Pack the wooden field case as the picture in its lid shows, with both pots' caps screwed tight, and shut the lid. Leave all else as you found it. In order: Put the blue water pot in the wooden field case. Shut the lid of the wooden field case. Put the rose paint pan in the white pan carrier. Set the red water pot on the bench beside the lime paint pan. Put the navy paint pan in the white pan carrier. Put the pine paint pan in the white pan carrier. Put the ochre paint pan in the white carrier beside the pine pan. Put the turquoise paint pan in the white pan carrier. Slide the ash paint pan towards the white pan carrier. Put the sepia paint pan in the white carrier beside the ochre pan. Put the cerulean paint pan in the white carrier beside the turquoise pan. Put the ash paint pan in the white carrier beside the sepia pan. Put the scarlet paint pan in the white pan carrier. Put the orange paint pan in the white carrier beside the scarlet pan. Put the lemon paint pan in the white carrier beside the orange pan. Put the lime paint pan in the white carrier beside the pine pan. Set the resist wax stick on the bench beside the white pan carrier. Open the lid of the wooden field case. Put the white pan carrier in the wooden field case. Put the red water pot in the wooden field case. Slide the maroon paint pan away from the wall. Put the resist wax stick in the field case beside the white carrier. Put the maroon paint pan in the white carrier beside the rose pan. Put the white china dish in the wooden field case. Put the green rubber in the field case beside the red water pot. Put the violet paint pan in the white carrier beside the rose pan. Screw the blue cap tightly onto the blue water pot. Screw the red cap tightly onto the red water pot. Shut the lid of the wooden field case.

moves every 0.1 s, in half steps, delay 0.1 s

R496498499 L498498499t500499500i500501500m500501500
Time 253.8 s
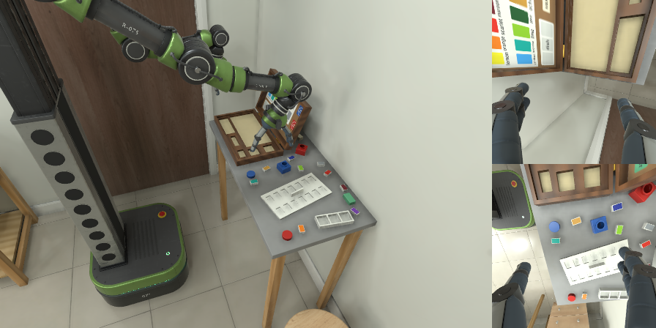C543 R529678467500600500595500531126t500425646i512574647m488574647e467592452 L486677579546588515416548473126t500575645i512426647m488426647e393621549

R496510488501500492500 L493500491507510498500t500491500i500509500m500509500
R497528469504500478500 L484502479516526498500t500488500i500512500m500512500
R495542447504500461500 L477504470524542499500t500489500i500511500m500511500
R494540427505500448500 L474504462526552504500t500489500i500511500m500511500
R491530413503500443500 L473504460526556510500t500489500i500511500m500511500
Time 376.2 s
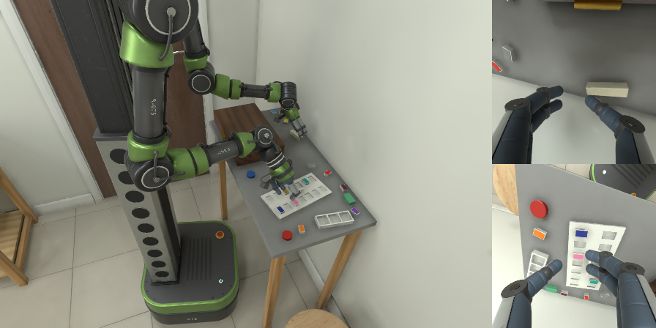C543 R541697424525597508434511575033t500474645i512525646m488525646e443632388 L566708534546588489472526592032t500525646i512476647m488476647e462634511

L468494637
L468494637
L469494639
L467496639
L468494637
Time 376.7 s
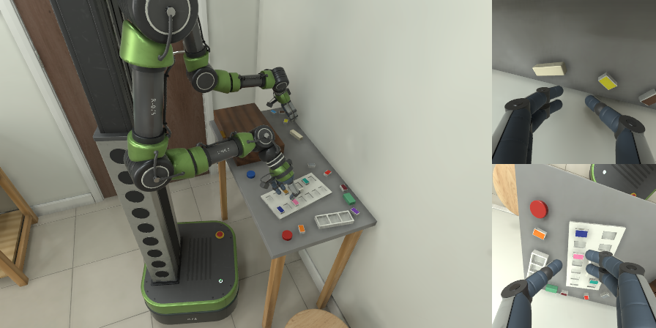C543 R541697424525597508434511575033t500474645i512525646m488525646e443632388 L560707563546588489472526592032t500525646i512476647m488476647e463634515

L472498623
L477502598
L483508564
L490510533
L496508512
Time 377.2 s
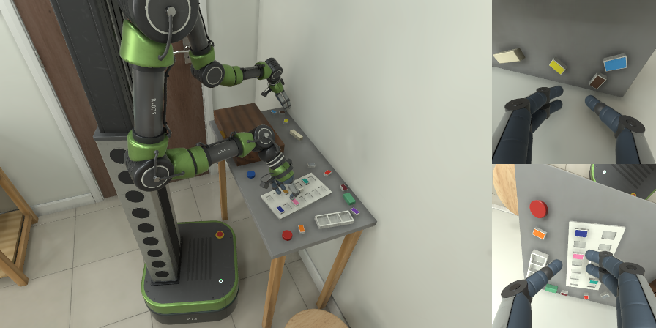C543 R541697424525597507434511575033t500474645i512525646m488525646e443632388 L555708583546588490472526592032t500525646i512476647m488476647e468633521

L498508500
hold
L498504498
hold
hold
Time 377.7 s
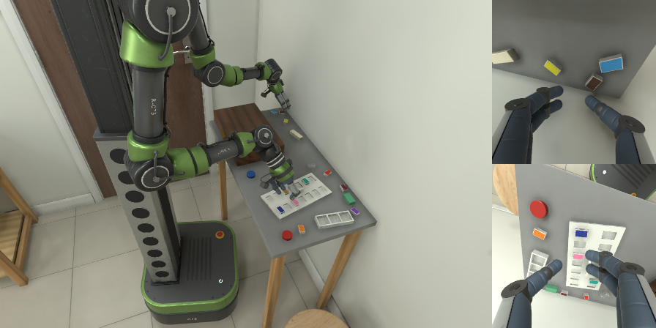C543 R541697424525597507434511575033t500474645i512525646m488525646e443632388 L555709583546588490472525592032t500525646i512476647m488476647e468632521

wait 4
L498496498
hold
hold
hold
L500514498
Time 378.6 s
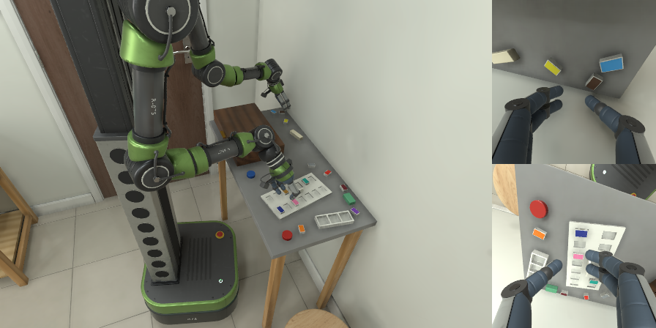C543 R541697424525597507434511575033t500474645i512525646m488525646e443632388 L555709583546588490472525592032t500525646i512476647m488476647e468632521

L500528498
L500538500
L500536500
L498526500
L497516496
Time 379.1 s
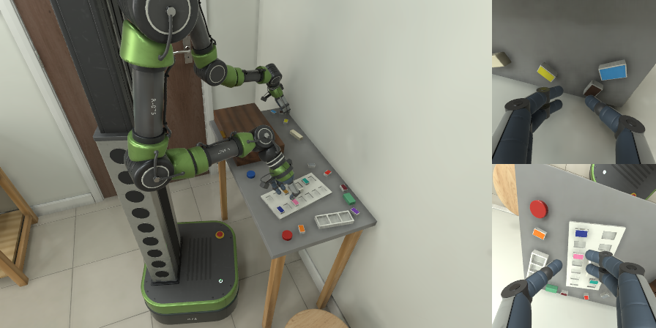C543 R541697424525597507434511575033t500474645i512525646m488525646e443632388 L556715583546588490472525592031t500524645i512476647m488476647e470632523

L492508485
L488506472t500502500
L483506461
L481506457t500503501
L482506455
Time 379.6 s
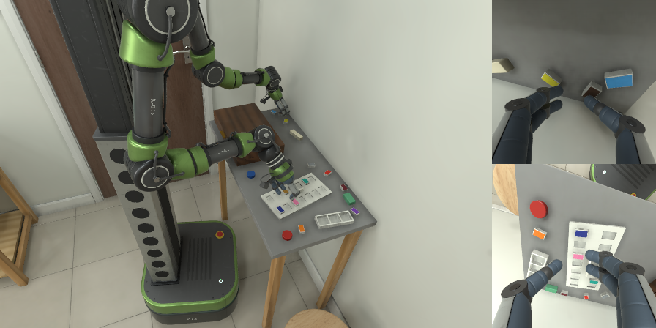C543 R541697424525597507434511575033t500474645i512525646m488525646e443632388 L554716579547588491472525593031t500524645i512476647m488476647e467633520

L482506455t500503501
L480506455t500503501
L480506455
L480506453t500503501
L480506455
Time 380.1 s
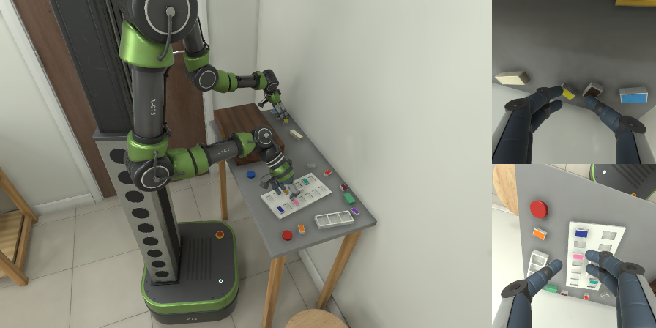C543 R541697424525597507434511575033t500474645i512525646m488525646e443632388 L551716570547588491472524593032t500525645i512476647m488476647e461634515

L481508457
L483508461
L486508472t500502501
L490508483
hold
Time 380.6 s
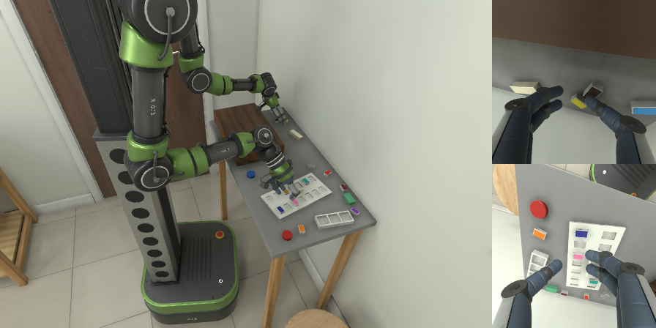C543 R541697424525597507434511575033t500474645i512525646m488525646e443632388 L549716564547588491472524593032t500525645i512476647m488476647e457634512

hold
hold
R494478485498500498500 L496494499503508510500
R486456466495500495500 L496480503507516521500
R473444432489502489500 L497470510512528534500
R462446404486502482500 L500464516514536544500t500499500
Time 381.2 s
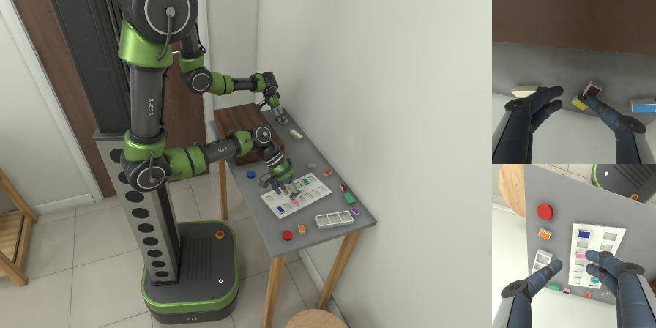C543 R539691419527596505435515575034t500474645i512525646m488525646e438631386 L548714564537593491477518596034t500527646i512476647m488476647e459634513

R453456381483504478500 L498466518515540552500
R450466372481504475500 L497470520513542552500
R451472370481504475500 L498484516511534542500
R454476377481502477500 L499500510506522529500
R461482400484502482500 L497510506502512514500
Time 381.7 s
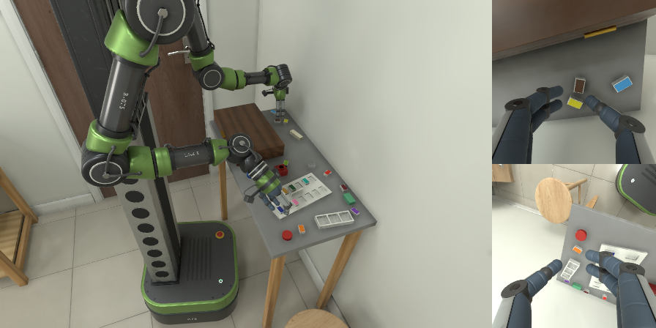C543 R530683393543590492441534573034t500474645i512525646m488525646e415621385 L547709568503600494499506600033t500526646i512476647m488476647e470633517

R469486427488502486500 L499510504501504506500
R481492459493502491500
L500502500500500500500
hold
R499502496
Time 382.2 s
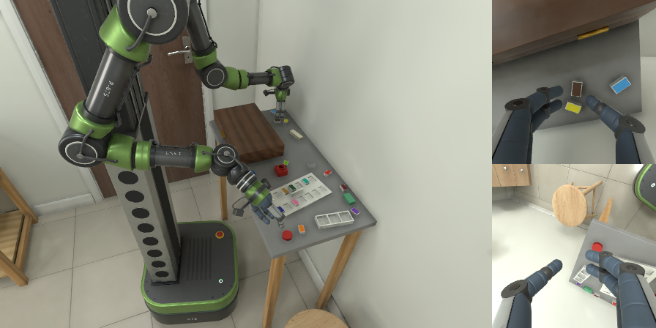C543 R526681383548587487444542571034t500474645i512525646m488525646e407617393 L547711568500600495501505600033t500526646i512476647m488476647e471632518

L498498498
hold
hold
L498516502
L497532504
L496546503
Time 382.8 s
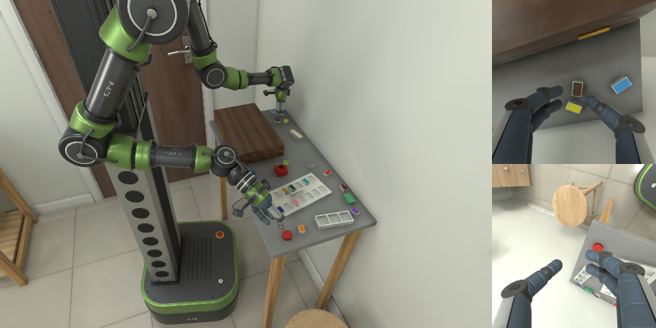C543 R526682383548587487444542571034t500474645i512525646m488525646e407617394 L547712568500600494501506600033t500526646i512476647m488476647e472632519

L498546502t500495500i500505500m500505500
L498536500t500490500i500509500m500509500
L498522500t500495499i500504499m500504499
Lt500496499i500503499m500504499
hold
